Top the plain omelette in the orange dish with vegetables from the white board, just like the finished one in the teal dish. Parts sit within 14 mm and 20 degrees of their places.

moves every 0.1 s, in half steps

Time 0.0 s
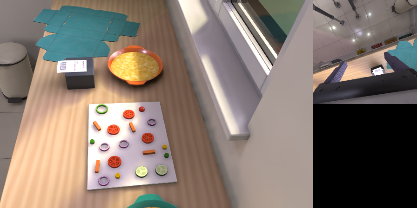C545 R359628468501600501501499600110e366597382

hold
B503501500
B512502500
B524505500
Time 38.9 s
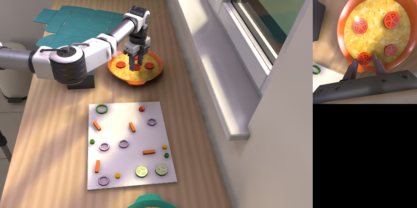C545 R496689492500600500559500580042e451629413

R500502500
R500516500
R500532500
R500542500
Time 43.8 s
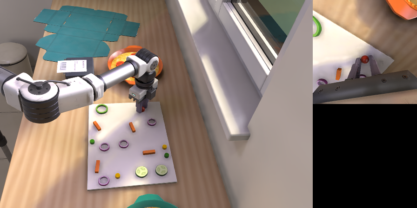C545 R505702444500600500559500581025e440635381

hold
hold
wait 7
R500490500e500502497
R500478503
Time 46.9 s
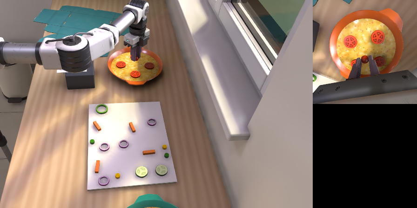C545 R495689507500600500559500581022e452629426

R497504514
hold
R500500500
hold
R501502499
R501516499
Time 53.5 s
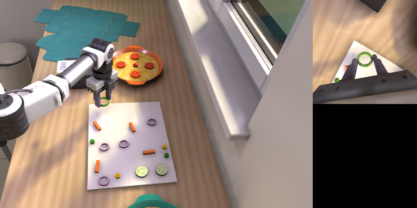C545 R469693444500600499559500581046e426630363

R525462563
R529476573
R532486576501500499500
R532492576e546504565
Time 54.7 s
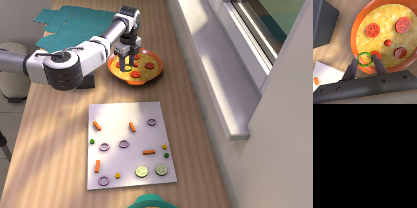C545 R487688490500600499559501581046e450628406

R532502576
R532504576
R529504570
R522504552
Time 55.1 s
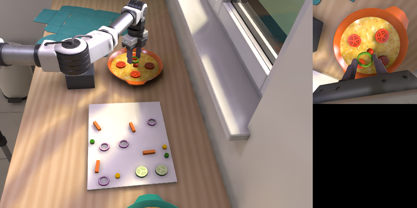C545 R493689505500600499559501580046e452629423

R514504534
R507504515
hold
hold
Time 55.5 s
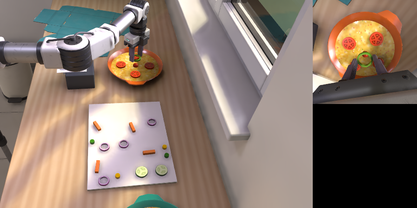C545 R495690508500600499559500581046e452630428

hold
hold
R500516500
R500532500
R500542500
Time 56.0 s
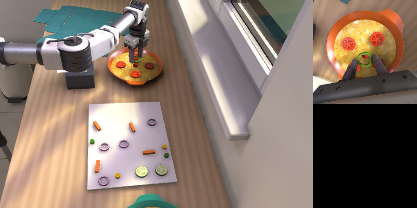C545 R495693508500600499559500581046e452631428

R500540500
R500530500
R500520500500500500509
R500510500
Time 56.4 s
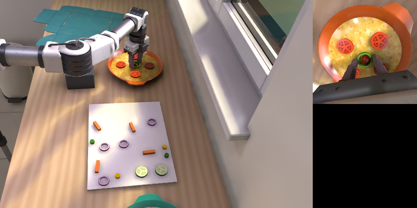C545 R495699508500600500559500581046e453634428

hold
hold
hold
hold
R500484500
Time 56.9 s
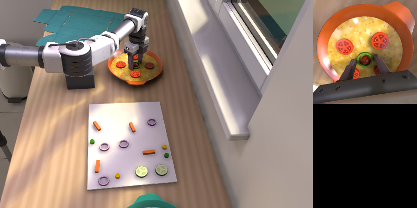C545 R494699508500600500559500581055e453635428

R499468496
R491452472
R484448442500500500473
R478458417
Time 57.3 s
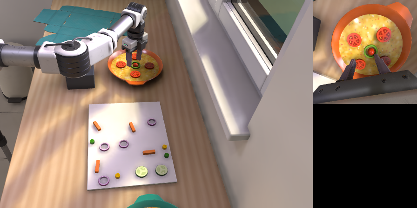C545 R492690500501600500559500581055e452630421

R472476403
R469492394
R471498393
R471500393e465506396
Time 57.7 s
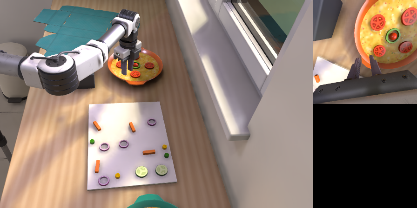C545 R487688479501600500559499581028e448628400

R469500394
R468502393
R469500394
R469500394
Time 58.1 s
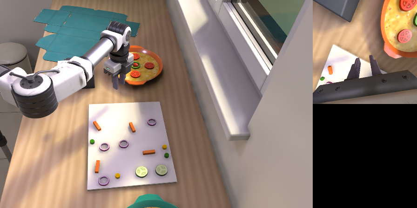C545 R480688457501600500559499581028e439628380

R469500394
R468502393
R469500394
R469500394
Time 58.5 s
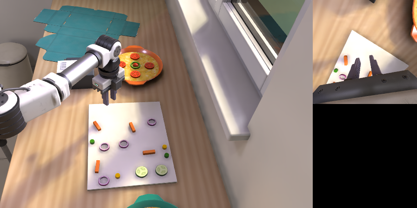C545 R474688436501600500559499581028e425628363

R469500394500500503500
R469504394
R469508394
R471516398
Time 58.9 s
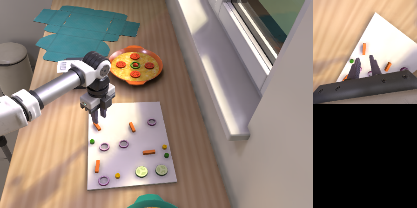C545 R468689414500600500559500581028e408628350

R474522407e426518461
R481526431
R488524458
R494516483
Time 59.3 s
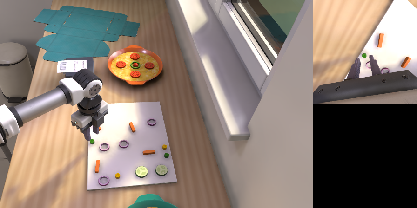C545 R465694402500600500559500581028e396632344

hold
hold
R500512500
R500526500500500500497
R500534500500500500496
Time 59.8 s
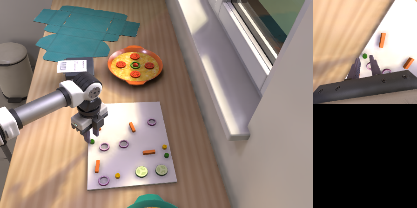C545 R465696401500600500559500581028e395633343

R500532500
R500524500
R499516501500500500497
R500508500
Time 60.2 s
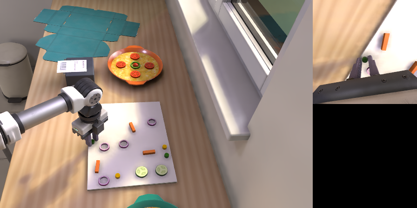C545 R465701402500600500559500581021e395635343

R500504500500500500497
hold
R500500500500500500497
hold
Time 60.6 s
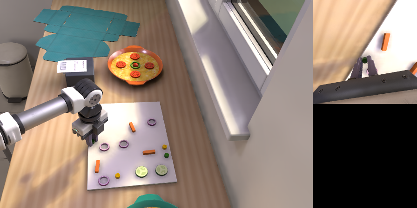C545 R465702402500600500559500581015e395636344

hold
hold
R499488499
R500472503
R504452516
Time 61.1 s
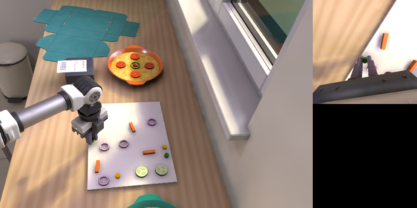C545 R465698402500600500559500581015e395634343

R509442534
R513448555
R518464573
R521478585
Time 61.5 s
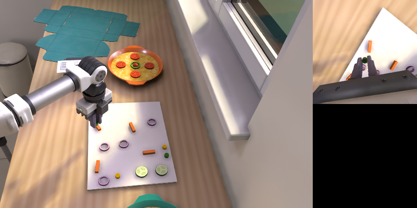C545 R467689414500600500559500581015e403629347

R522488586
R522494589
R522498589e568508547
R522500589e566508550
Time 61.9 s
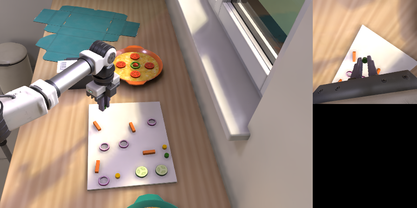C545 R472688432500600500559500581015e418628357

R521500588
R521500588
R523500587
R523500587
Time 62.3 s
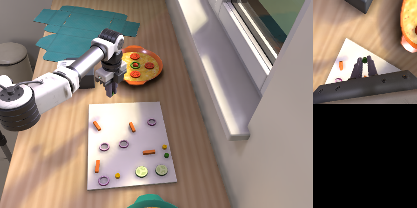C545 R476688450499600500559500581015e431628369

R521500588
R521500588
R521500588
R521500588500500497500
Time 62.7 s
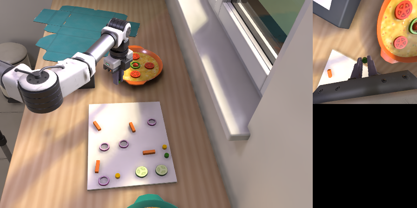C545 R480688468499600500559500581015e441628384

R521500588
R521500588
R522500589
R522498589
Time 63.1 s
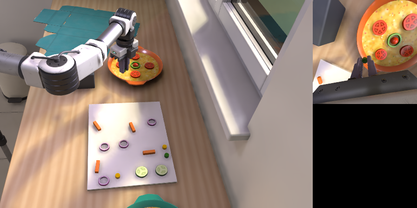C545 R484688486500600500559500581015e448628400

R521498588
R521498588
R521500588
R521502588
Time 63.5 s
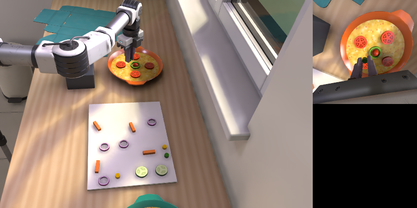C545 R489688503500600499559501581015e452628419

R521502588
R521502585
R519504580
R513506561
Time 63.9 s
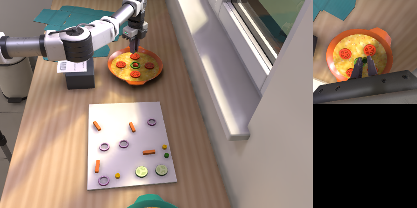C545 R492689520500600499559501581015e452629438

R509506540
R506502517
hold
hold
hold
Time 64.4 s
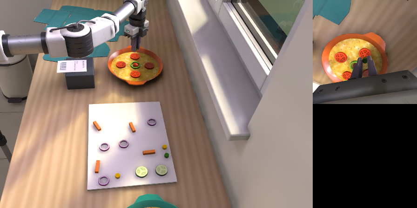C545 R493689524500600499559500581015e451629444

R500514500
R500528500e500520500
R500536500e500524500
R500534500e500524497
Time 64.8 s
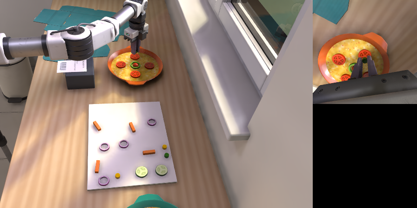C545 R493694524500600499559500581015e451632444

R500522500
R500516500500500500509
R501508501
hold
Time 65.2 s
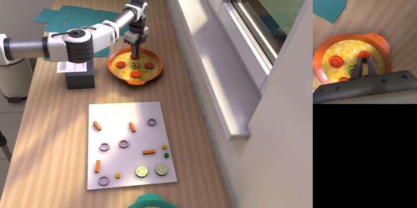C545 R493697524500600499559500581019e451634444

hold
R499500499
hold
hold
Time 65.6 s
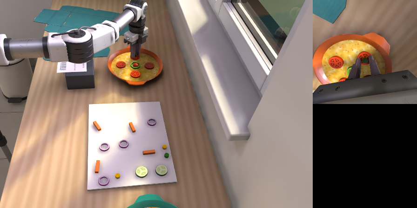C545 R493698524500600499559500581024e451634444

hold
R500484500
R503468494
R511456463
R521458425500500500503
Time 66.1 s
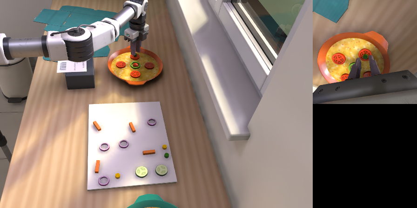C545 R494692521500600500559500581024e451632442

R527470395
R529484385
R529496382
R530500384
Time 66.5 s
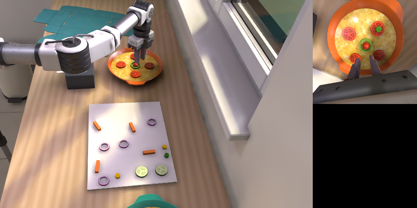C545 R500688499501600500559500581027e452629422

R531500382
R531500382
R530500381
R529500382
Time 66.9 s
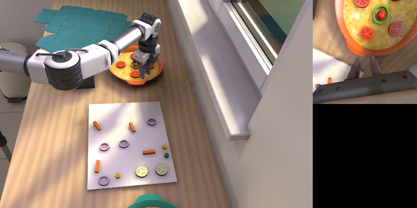C545 R506688475501600500559500581027e449629404

R529500382
R531500382
R531500382
R531500382
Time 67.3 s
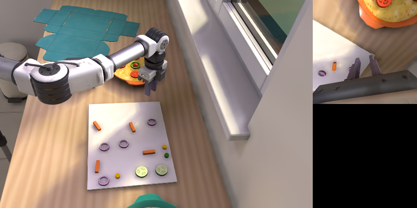C545 R513688451500600500559500581027e445629391

R529500382501500501500
R529500382
R530500384
R531500382
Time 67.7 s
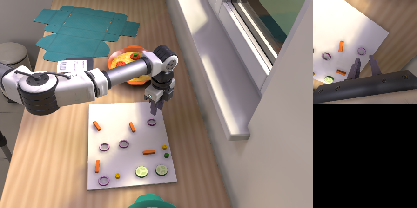C545 R519688427500600500559500581027e440629382

R531502382
R530506384
R529514388
R526522397
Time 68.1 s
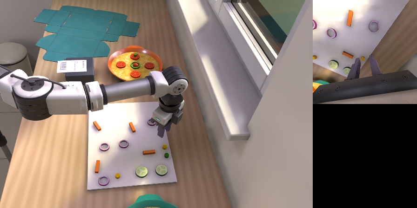C545 R525689403499600500559500581027e438630379

R519524423
R512522453
R505514480499500499500
hold
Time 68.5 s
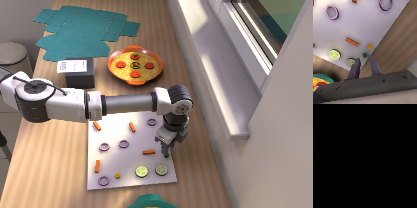C545 R528694392500600500559500581027e439633380

hold
hold
R501512501
R501526501500500500497
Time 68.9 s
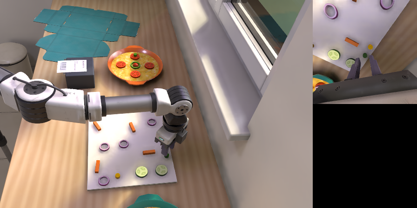C545 R528695392500600500559500581027e439633380

R500536503
R500532500
R500524500
R500516500
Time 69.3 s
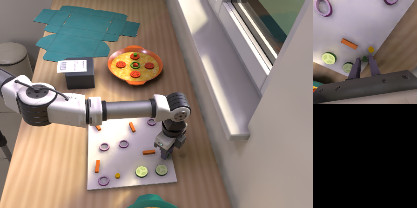C545 R528701392500600500559500581024e439636380

R500508500500500500497
hold
R500500500500500500497
hold
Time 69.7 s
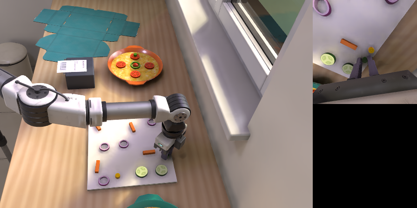C545 R528702392500600500559500581018e439637380

R500500500500500500497
hold
hold
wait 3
R500488500
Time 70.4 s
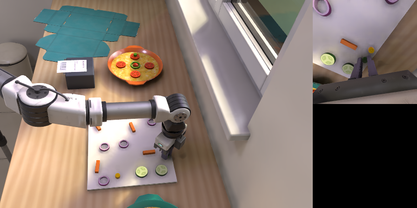C545 R528702392500600500559500581015e439637380

R499474504
R496454516
R490444530
R483448551
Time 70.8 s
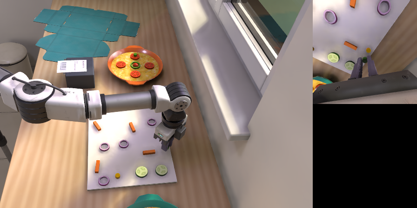C545 R527692396500600500559500581015e438633379

R477464570
R474480581
R474488584
R474496584
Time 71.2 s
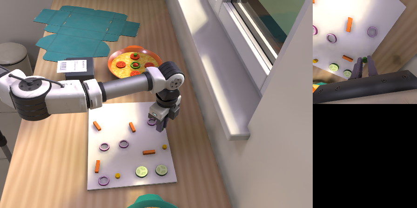C545 R522688412500600500559500581015e438629378

R472498585
R474500584e507504513
R474500584e511508517
R474502584e510502518
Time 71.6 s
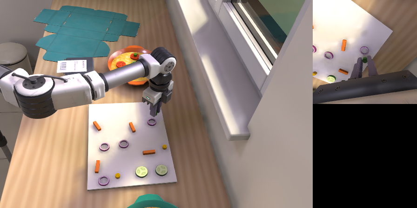C545 R516688429500600500559500581015e439630381

R474500587e512496523
R472502585e516502527
R474498584
R474498584
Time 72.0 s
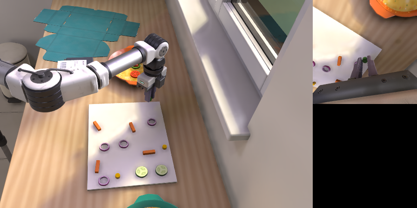C545 R510688447500600500559500581015e442629386

R472504585
R474502584
R474500584
R474500584
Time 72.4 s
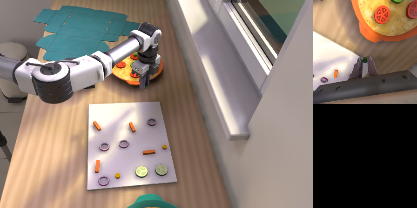C545 R505688464500600500559500581015e446629394

R474500584
R474502584
R474502584
R474504581
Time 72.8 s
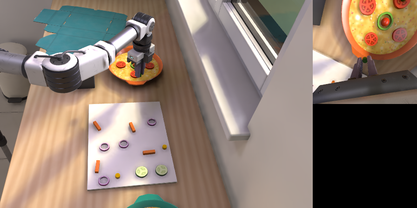C545 R499688481500600500559500581015e449629404

R475504577
R482506558
R489506537
R494504517
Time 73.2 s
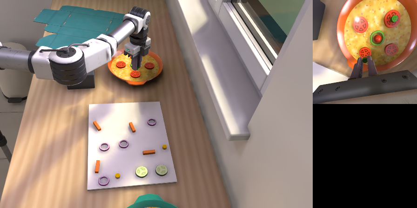C545 R496689491500600500559500581015e451629412

hold
hold
hold
R501512499
R500524500
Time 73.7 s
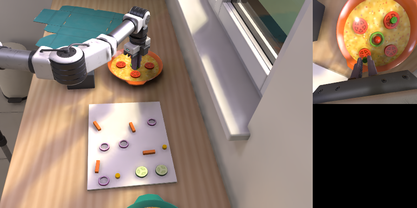C545 R496690492500600500559500581015e451630413

R500534500
R500532500499500499500
R500524500
R500514500500500500508
